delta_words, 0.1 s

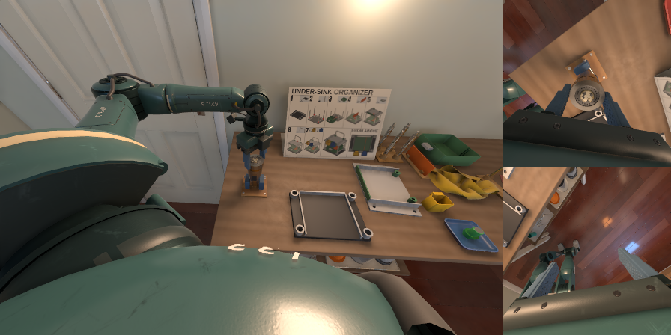R 462 252 -72, 0 100 0, 79 0 -62, 110. L 12 398 405, 1 100 0, 74 0 68, 58. Base. Head 38 47. Camera 549, 0 73 68, 100 0 0

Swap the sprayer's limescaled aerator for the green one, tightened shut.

R right 0 L up 14 tipaway 0 close 10 B500500500
